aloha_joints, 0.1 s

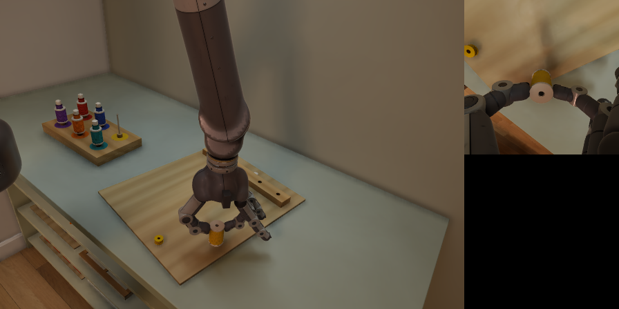R joints 28 48 -11 119 26 18 -20, 416 -270 67, 0 0 -100, 67 -74 0, 28, tips 0 -27 157, 30 112 167, 0 24 160, -30 106 172. Torso joints 897. Base. Camera -55 -521 606, 76 37 -53, 49 -87 8
[0.480, 0.839, -0.184, 2.070, 0.449, 0.314, -0.355, 0.18, 0.000, -0.027, 0.157, 0.030, 0.112, 0.167, 0.000, 0.024, 0.160, -0.030, 0.106, 0.172, 0.897, 0.000, 0.000, 0.000]

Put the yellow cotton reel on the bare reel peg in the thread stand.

[0.356, 0.772, -0.224, 2.114, 0.446, 0.353, -0.281, 0.08, 0.000, -0.023, 0.156, 0.030, 0.104, 0.172, 0.000, 0.016, 0.157, -0.030, 0.109, 0.169, 0.897, 0.000, 0.000, 0.000]
